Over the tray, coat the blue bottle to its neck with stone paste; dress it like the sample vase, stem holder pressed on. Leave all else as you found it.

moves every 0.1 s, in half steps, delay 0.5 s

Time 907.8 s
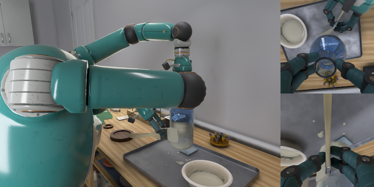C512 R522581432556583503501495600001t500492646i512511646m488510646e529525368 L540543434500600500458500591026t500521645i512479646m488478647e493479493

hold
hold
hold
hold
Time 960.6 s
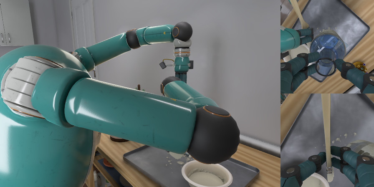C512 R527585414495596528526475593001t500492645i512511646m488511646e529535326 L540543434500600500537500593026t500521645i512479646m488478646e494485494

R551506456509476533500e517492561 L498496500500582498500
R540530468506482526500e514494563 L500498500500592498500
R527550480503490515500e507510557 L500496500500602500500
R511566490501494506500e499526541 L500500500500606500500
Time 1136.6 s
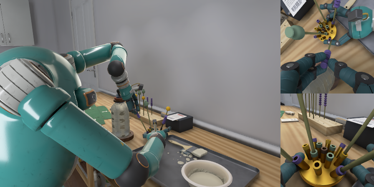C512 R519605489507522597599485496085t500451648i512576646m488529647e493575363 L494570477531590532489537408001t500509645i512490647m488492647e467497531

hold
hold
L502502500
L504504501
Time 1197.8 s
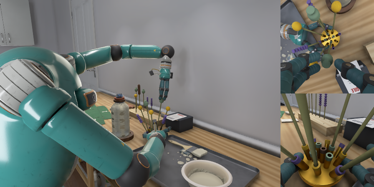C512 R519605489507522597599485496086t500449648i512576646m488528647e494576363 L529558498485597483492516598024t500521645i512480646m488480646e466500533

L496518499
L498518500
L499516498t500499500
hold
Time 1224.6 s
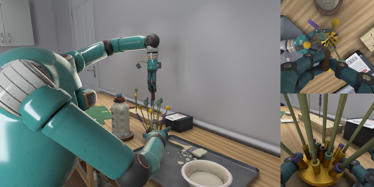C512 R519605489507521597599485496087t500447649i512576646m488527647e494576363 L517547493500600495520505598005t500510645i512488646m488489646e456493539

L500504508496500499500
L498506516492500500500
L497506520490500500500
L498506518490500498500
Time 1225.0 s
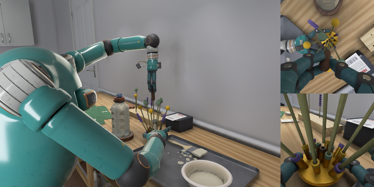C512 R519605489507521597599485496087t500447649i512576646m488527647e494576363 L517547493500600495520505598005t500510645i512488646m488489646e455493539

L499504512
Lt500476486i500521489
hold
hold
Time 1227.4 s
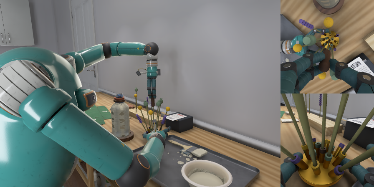C512 R519605489507521597599485496088t500447649i512576646m488527647e494576363 L517556496501599487520512597004t500510644i512488645m488489646e452497542

hold
hold
L500500500
hold
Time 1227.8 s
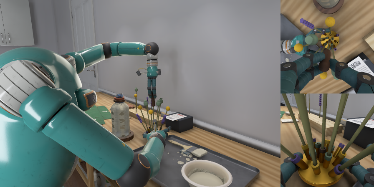C512 R519605489507521597599485496088t500447649i512576646m488527647e494576363 L517556496501599487520512597004t500510644i512488645m488489646e452497542

hold
hold
Lt500478488i500520491
Lt500489495i500510496m500510496
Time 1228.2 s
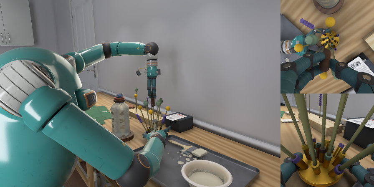C512 R519605489507522597599485496088t500447649i512576646m488527647e494576363 L517556496501599487520512597004t500510644i512488645m488489646e452496542

Lt500501500i500501500m500500501
Lt500501500i500499500m500498500
Lt500502500i500497500m500497500
Lt500503499i500496499m500496499
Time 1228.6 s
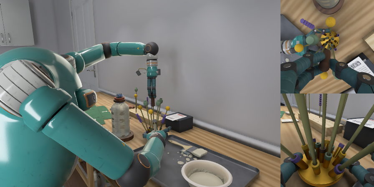C512 R519605489507522597599485496088t500447649i512576646m488527647e494576363 L517556496501599487520512597004t500510644i512488645m488489646e452496542

Lt500506500i500494500m500494500
Lt500507500i500494500
Lt500505501i500497501
L499490504
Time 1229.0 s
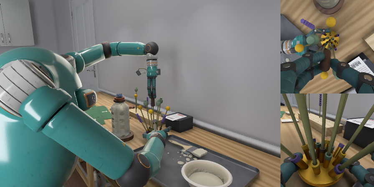C512 R519605489507522597599485496088t500447649i512576646m488527647e494576363 L517556496501599487520512597009t500512645i512487646m488487647e452496542

L500472510
L501474533
L501494566501500502500
L501514591
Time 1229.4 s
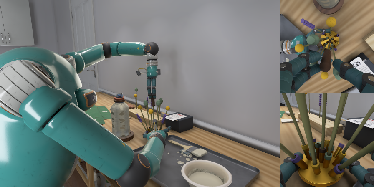C512 R519605489507522597599485496088t500447649i512576646m488527647e494576363 L517556496501599487520512597021t500519645i512481646m488482646e452496542

L502524599
Rt500503501 L504528599502500500500
Rt500502501 L504530599504500501500
L504530599m500502500
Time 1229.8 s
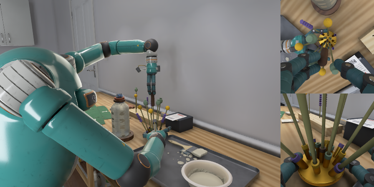C512 R519605489507521597599485496088t500447649i512576646m488527647e494576363 L517552501501599488520512597023t500520645i512480646m488481647e450495543

L504528599504500501500i500502500m500504499
L503528601i500501500m500507498
L502530605506500501500m500512497e504510501
L503530603m500516496e511510498
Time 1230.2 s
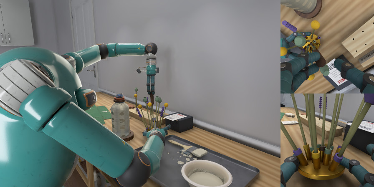C512 R519603491507520598599485496087t500447649i512576646m488527647e494575364 L517556522499599488520512597025t500520645i512479647m488478647e445498546

Rm500489497 L507526594m500510498
Rt500504501m500494498 L506520573m500501500
L503522550504500499500m500497501
Rm500495499 L502516527
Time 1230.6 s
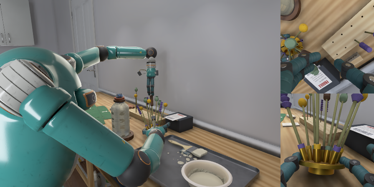C512 R518600492506519598599483497090t500446649i512576646m488529648e495575365 L518562542499599489520511597028t500520645i512481646m488470649e443501547

Rt500504501 L502508509502500500500
L502502500
hold
hold
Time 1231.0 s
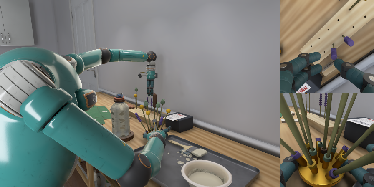C512 R519605489507522597599485496089t500444649i512576646m488524646e494576363 L518568561498600491520509598022t500520645i512481646m488483646e446504547

hold
L504518499498500501500
L508534500493500503500
L508538500
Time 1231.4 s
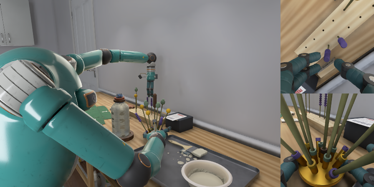C512 R519605489507522597599485496089t500444650i512576646m488524646e495575363 L518570563498600492520508598023t500520645i512481646m488481646e448505546

L504532501
L500520500
hold
hold
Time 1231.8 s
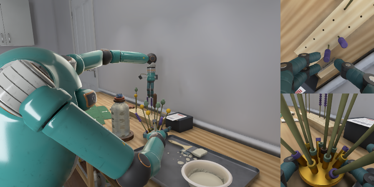C512 R519605489507522597599485496089t500444650i512576646m488524646e494575363 L519572563497600491520509598023t500520645i512481646m488481646e448506546

hold
Lt500498500i500502500m500502500
Lt500495500i500505500m500504500
hold
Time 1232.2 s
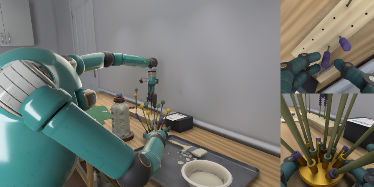C512 R519605489507522597599485496089t500444650i512576646m488524646e495575363 L519577563497599489520511597023t500520645i512481646m488481646e451510545

Lt500495500i500505500m500504500
Lt500495500i500505500m500504500
Lt500495500i500505500m500504500
Lt500495500i500505500m500504500
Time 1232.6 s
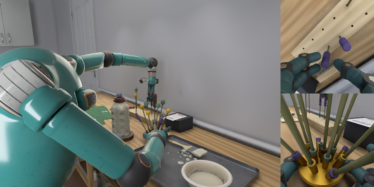C512 R519605489507522597599485496089t500444650i512576646m488524646e494575363 L519577563497599489520511597021t500519645i512482646m488482646e451510545

Lt500495500i500505500m500504500
Lt500501500i500505500m500499500
Lt500498499i500502499m500502499
Lt500494497i500503498m500504498
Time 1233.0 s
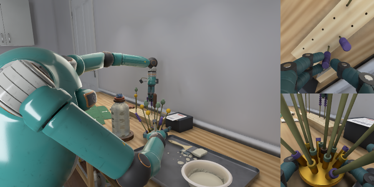C512 R519605489507522597599485496089t500444650i512576646m488524646e494575363 L519577563497599489520511597009t500513645i512488647m488486646e451510545

Lt500495498i500501499m500503499
Li500502499
Lm500503499
hold
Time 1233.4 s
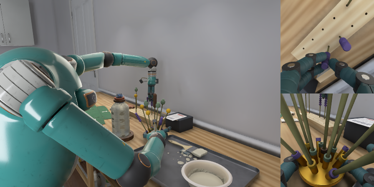C512 R519605489507522597599485496089t500444650i512576646m488524646e494575363 L519577563497599489520511597005t500511646i512491647m488488647e451510545

L500498500
L500480500
L498456500i500503499
L484446488
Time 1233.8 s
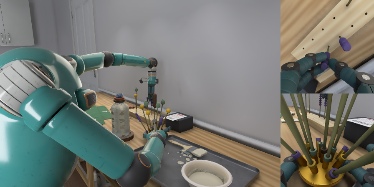C512 R519605489507522597599485496089t500444650i512576646m488524646e494575363 L519577563497599489520511597003t500510645i512491647m488489646e451510545

L463448473
L452462452495500497500t500496498
L450480431485500492500t500495498m500504499
L462496417478500489500i500504498
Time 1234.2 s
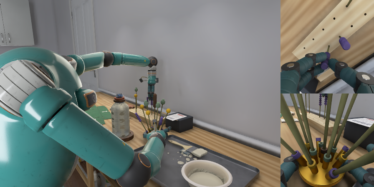C512 R519605489507522597599485496089t500444650i512576646m488524646e494575363 L519574563497599489520511597003t500510645i512491647m488489646e450509545

L474506410473500485500
L481510405469498483500
L481508405469498483500
L483508408471500483500
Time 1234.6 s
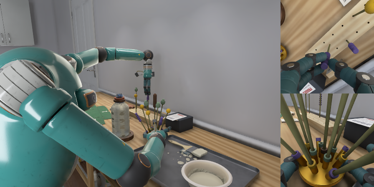C512 R519605489507522597599485496089t500444650i512576646m488524646e494575363 L512565555499599487520513597003t500510645i512491647m488489646e441502549

L485510412473500483500
L493518435480500487500
L499524461489500493500
L503520480495500497500i500503499
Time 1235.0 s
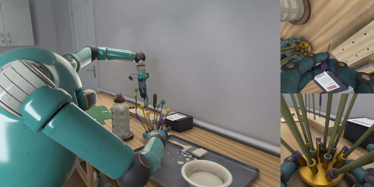C512 R519605489507522597599485496089t500444650i512576646m488524646e494576363 L506566535510594468522529593002t500509645i512491646m488490646e427500552

L502510492t500497499i500502499m500502499
hold
hold
hold
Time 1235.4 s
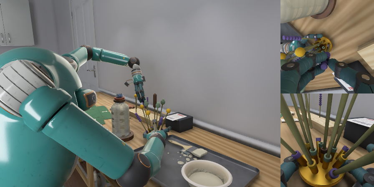C512 R519605489507522597599485496089t500444650i512576646m488524646e494575363 L504568519520586454525541588002t500509645i512491646m488490646e419499552

L502500500
hold
hold
L511502505497502503500
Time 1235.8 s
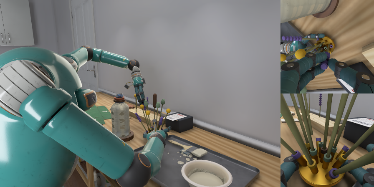C512 R519605489507522597599485496089t500444650i512576646m488524646e494575363 L504570517521586453526542587002t500510645i512491646m488489646e420500553

L523502507494504509500e537512500
L531504509493506511500e548512497
L531504509494506509500
L519504506496504507500
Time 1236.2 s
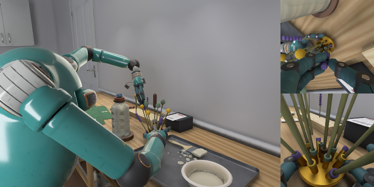C512 R519605489507522597599485496089t500444650i512576646m488524646e494575363 L504570517521586453526542587002t500510645i512491646m488489646e420500553

L507500504
hold
L500500500
hold
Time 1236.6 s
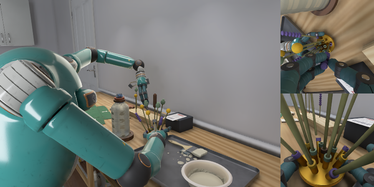C512 R519605489507522597599485496089t500444650i512576646m488524646e495575363 L509571518514585449526547584002t500510645i512491646m488489646e426502552

hold
hold
hold
hold
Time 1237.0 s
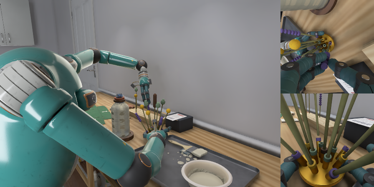C512 R519605489507522597599485496089t500444650i512576646m488524646e495575363 L510571519511584447526549583002t500510645i512491646m488489646e431504552

L501502502
L501502504
L501502504
hold
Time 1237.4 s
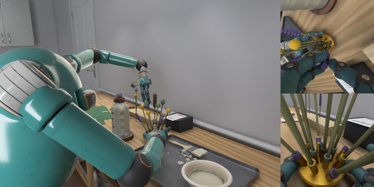C512 R519605489507522597599485496089t500444650i512576646m488524646e495575363 L510571519512584447526549584002t500510645i512491646m488489646e431504552

hold
hold
L499504498
L499506496
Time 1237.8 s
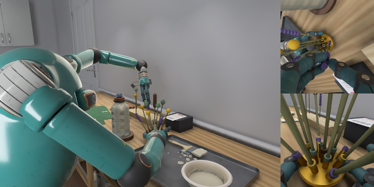C512 R519605489507522597599485496089t500444650i512576646m488524646e495575363 L511571520512584447526549584002t500510645i512491646m488489646e431504552

L501508496
L501510494
L501512494
L501512494
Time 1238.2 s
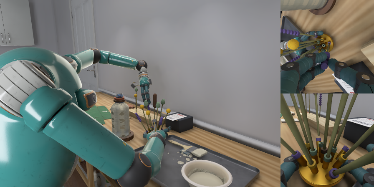C512 R519605489507522597599485496089t500444650i512576646m488524646e495575363 L511571520512584447526549584002t500510645i512491646m488489646e431504552

Li500503499
Lt500496498
Lt500495498i500504499m500503499
hold
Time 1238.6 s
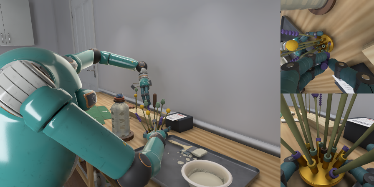C512 R519605489507522597599485496089t500444650i512576646m488524646e495575363 L511573519512584448526548584002t500509645i512491646m488490646e431504552

hold
hold
hold
Lt500498499i500501499m500501499
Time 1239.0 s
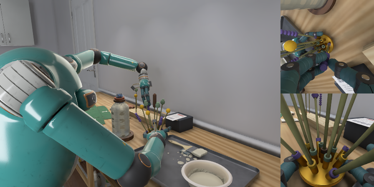C512 R519605489507522597599485496089t500444650i512576646m488524646e495575363 L511574518512584448526549584002t500509645i512491646m488490646e431505552

Lt500504500i500496500m500497500
Lt500509501i500492501m500494501
Lt500509501i500491501m500493501
hold
